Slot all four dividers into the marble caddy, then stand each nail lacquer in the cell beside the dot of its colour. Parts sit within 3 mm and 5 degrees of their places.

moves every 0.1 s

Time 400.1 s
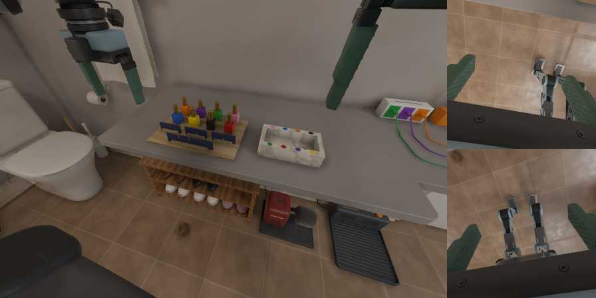C542 R546524289500600499593500464110e601495242 L441545344500600499593500464110e389497288

hold
B503500495
B511500481
B522499463
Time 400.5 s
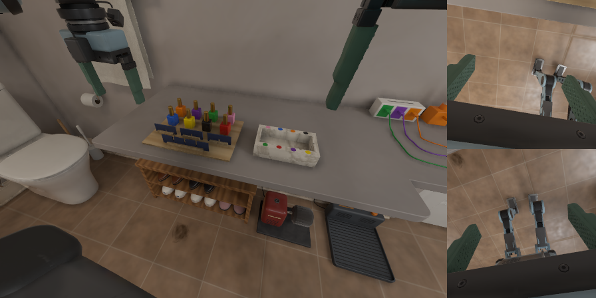C542 R546523289500600500593500464110e600495243 L441545344500600500593500463110e388497286

B531499447
B536498438
B538498435
B535498440
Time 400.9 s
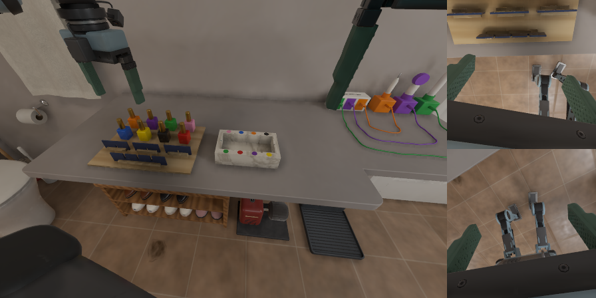C542 R546524289500600499593500464110e599495242 L441546344500600499593500464110e386497283

B528498451
B519499466
B509500485
hold
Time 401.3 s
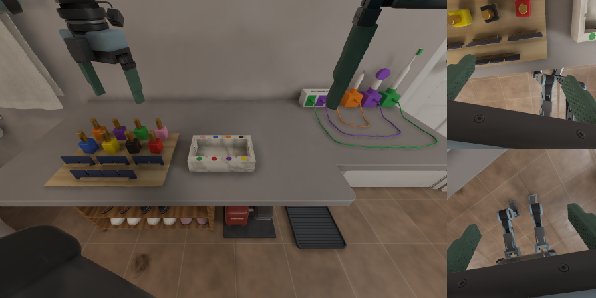C542 R546524289499600499593500464110e600495241 L441546344499600499593500464110e389497287

hold
hold
hold
hold
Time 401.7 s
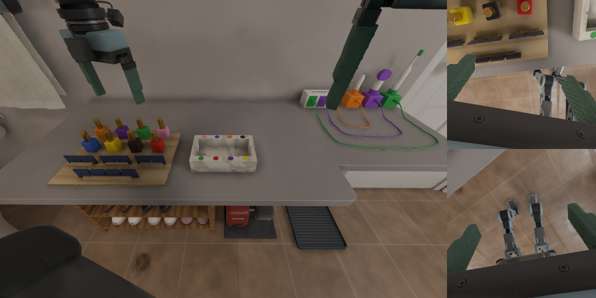C542 R546524289500600499593500464110e601495242 L441546344500600499593500464110e389497288

hold
hold
R505500497 L500500500500500500460
R510500495 L500500500500500500460
R511500495 L500500500500500500460
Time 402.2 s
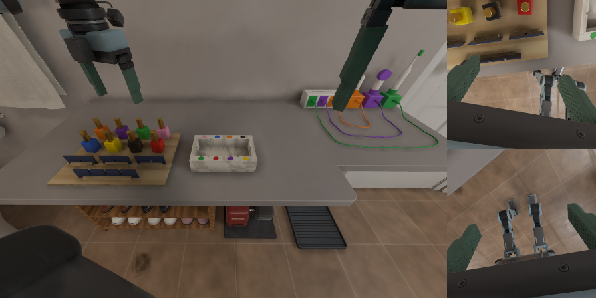C542 R548524288500600499593500464110e603495240 L441546344500600499593500464092e389497288

R509500495 L500500500500500500460
R505500497 L500500500500500500460
L500500500500500500467
hold
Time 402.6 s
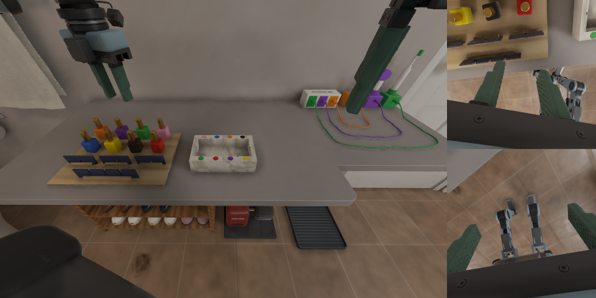C542 R550524287500600499593500464110e604496239 L441546344500600499593500464034e389497288

hold
hold
L499500500
L497500500
L494499500
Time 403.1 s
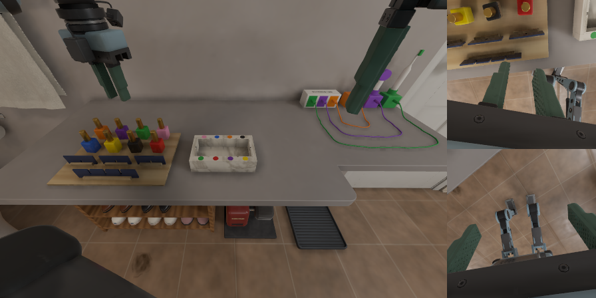C542 R550524287500600499593500464110e604496239 L440545344500600499593500464030e389497288

L491499500501500501500e496499495
L488498500e495498492
L485498499501500501500e493498491
L482498499502500501500e491500490
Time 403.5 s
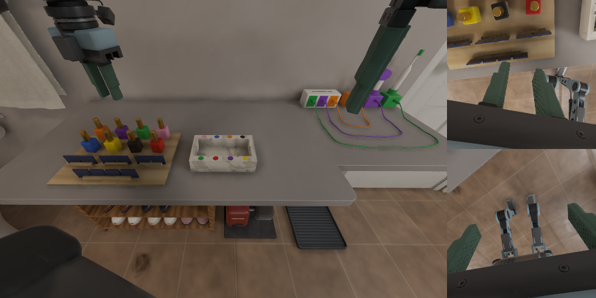C542 R550524287500600499593500464110e604496239 L436545344499600500593501464030e386497285

L479498498e490500489
L477499497501500501500e489501488
L475499497501500502500e488502487
L473501496e487503486
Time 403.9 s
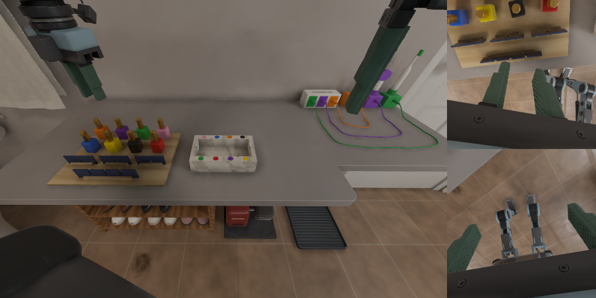C542 R550524287500600499593500464110e604496239 L426544343497600503593504463030e382498280

L472502495501500501500e486504484
L471503494501501500500e485506483
L471504492501501500500e485507483
L471506492501502501500e484509483
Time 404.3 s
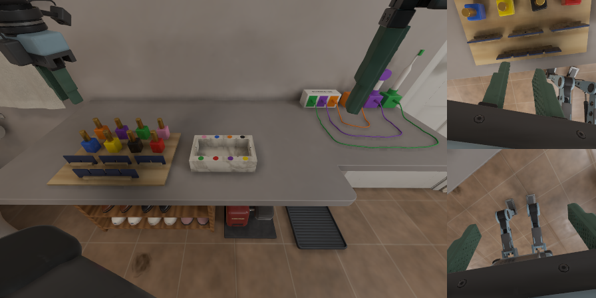C542 R550524287500600499593500464110e604496239 L415545341497600504593504463030e375500273

L471508491500502500500e485511484
L473511490499503500500e485513484
L474513490499504499500e485514485
L477515490499504499500e485516486
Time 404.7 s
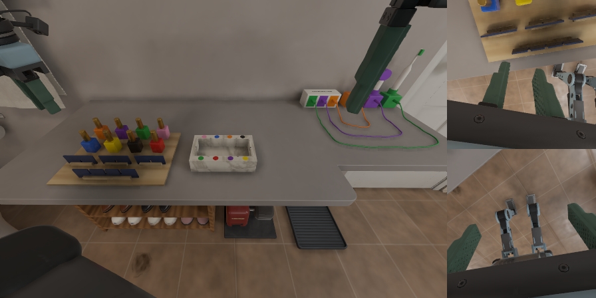C542 R550524287500600499593500464110e604496239 L402550336498600504591503458030e368506266

L479517490499505499500e486518487
L483519490499506498500
L486520490498507498500
L490522491498509498500e489521492
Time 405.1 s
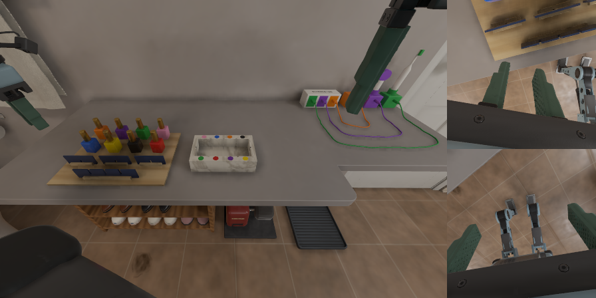C542 R550524287500600499593500464110e604496239 L395558332502600503587500450030e363514261

L493522492499510498500e490523495
L497523493499510497500e492524498
L500523494498511497500e493523498
L504522496498512498500e495523503
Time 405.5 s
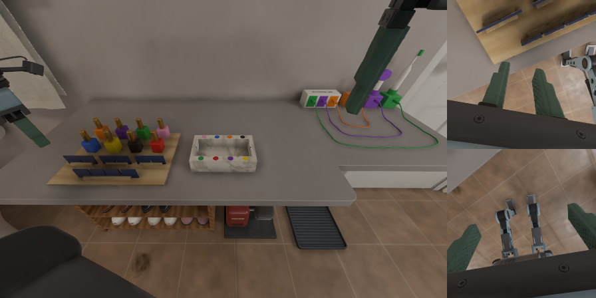C542 R550524287500600499593500464110e604496239 L393567329506600500578495438030e359524259

L507521497499513498500e496522504
L510520498500513498500e497521504
L511518499500514498500e499519507
L513517500500514499500e500518509
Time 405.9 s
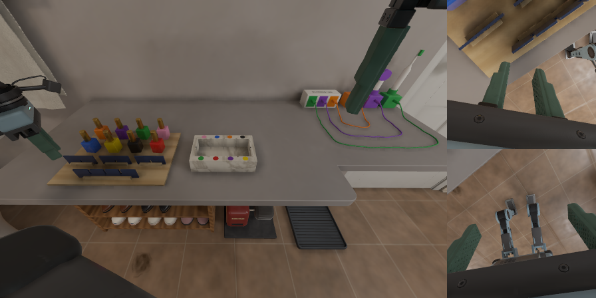C542 R550524287500600499593500464110e604496239 L397576328509600498564493423030e357533261

L515515500500514500500e501516510
L516513500500515500500e502514511
L515511501500515500500e502513511
L516509502501514500500e502511511
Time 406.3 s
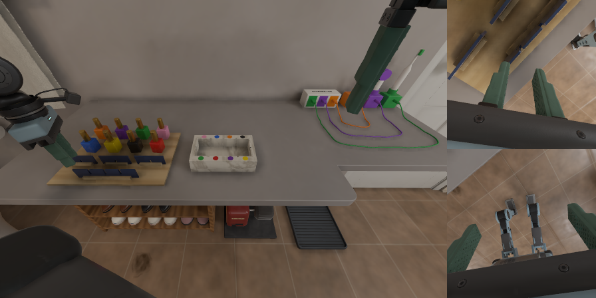C542 R550524287500600499593500464110e604496239 L403582328508600496545493411030e358539265

R500500500 L515508502501514500500e503508511
L515507502501513501500e504505512
L514506502502512501500e503504510
L513504502502512501500e503504510
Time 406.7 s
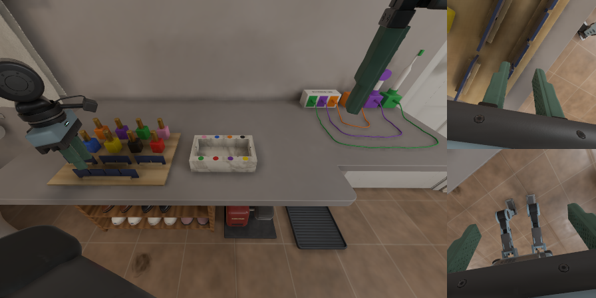C542 R550524287500600499593500464110e604496239 L410585329507600497527495404030e360542270

L511503502501512502500
L510502502501511502500
L509501502502509502500
L509501502502508502500
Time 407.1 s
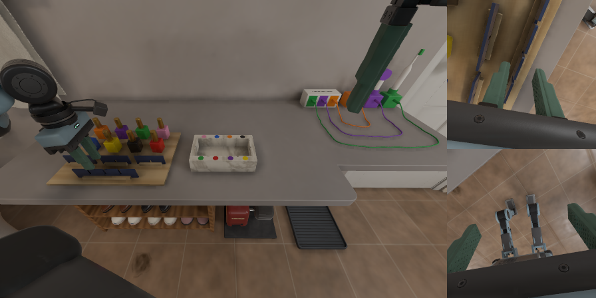C542 R550523287500600499593500464110e604496239 L414585330503600498512498401030e361543274

L507500501501507502500
L505500501501506501500
L505500501501505501500
L504500501501504501500
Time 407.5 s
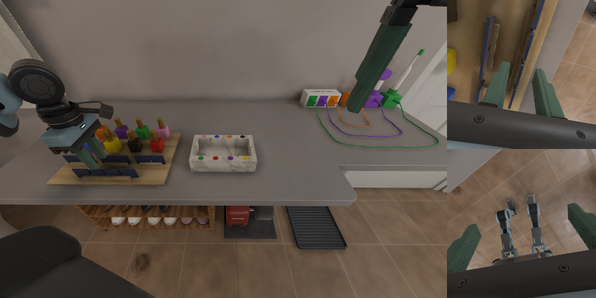C542 R550523287500600499593500464110e604496239 L417585330501600500502500400030e363543276

L503500501500503501500
L501500500500502501500
hold
L500500500
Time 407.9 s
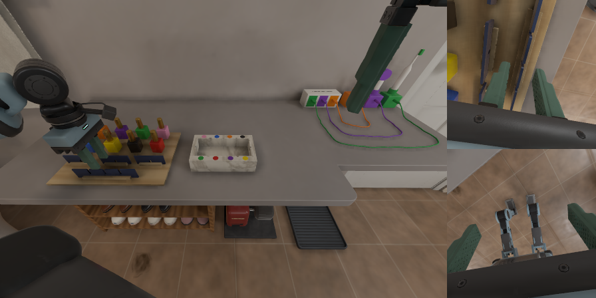C542 R550523287500600499593500464110e604496239 L417585330500600500499500400030e363543277

hold
hold
L499504499
L498509498500501500500
L498515498
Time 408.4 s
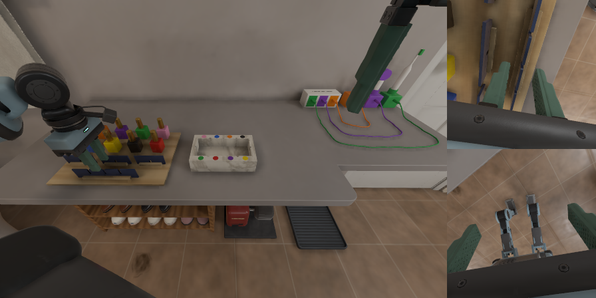C542 R550523287500600499593500464110e604496239 L417588330500600500498500400030e363543276

L499518498
L500518499
L500515500
L500510500
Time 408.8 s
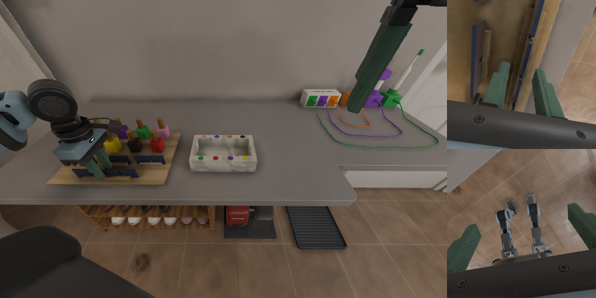C542 R550523287500600499593500464110e604496239 L417595330500600500498500400030e362544275

L500506500
hold
hold
L500500500501500500470
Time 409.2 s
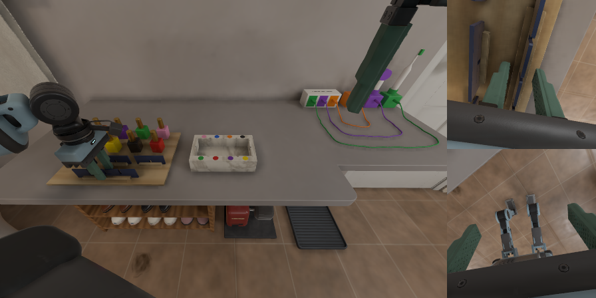C542 R550523287500600499593500464110e604496239 L417596330500600500498500400030e362544275

hold
L500500500500500500500
hold
hold
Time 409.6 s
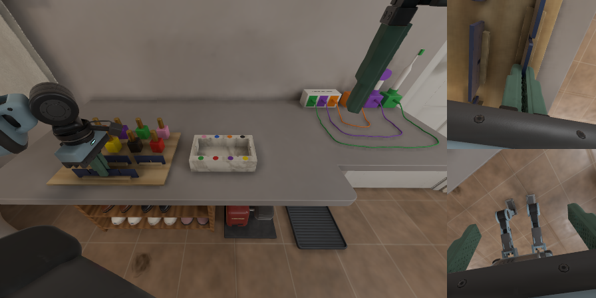C542 R550523287500600499593500464110e604496239 L417596330500600500498500400003e362544275

hold
L500498500
L500490500
L502481501
L512473503
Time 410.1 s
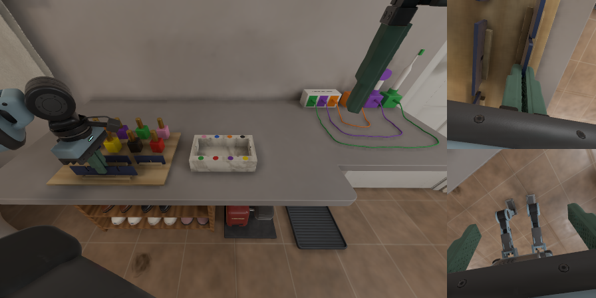C542 R550523287500600499593500464110e604496239 L417592330500600500498500400003e362543275

L525469506500500499500
L538473510
L547481513
L553489514e534502544
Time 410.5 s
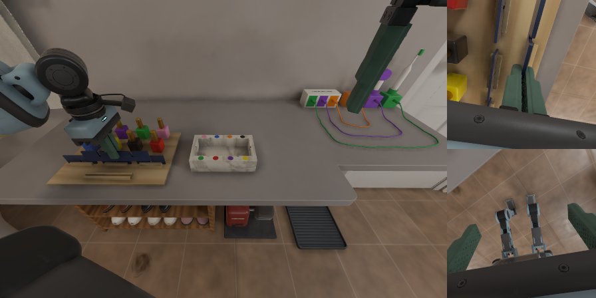C542 R550523287500600499593500464110e604496239 L432581334501600500498500400003e371545289

L554493515500500499500
L554497515
L554499515
L554500515500500499500
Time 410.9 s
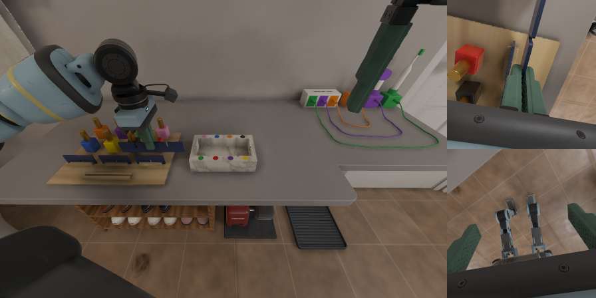C542 R550523286500600499593500464110e604496239 L452579339501600500498500400003e388546306

L554500514
L554501514e546498524
L554500515501499499500e546496520
L552500515
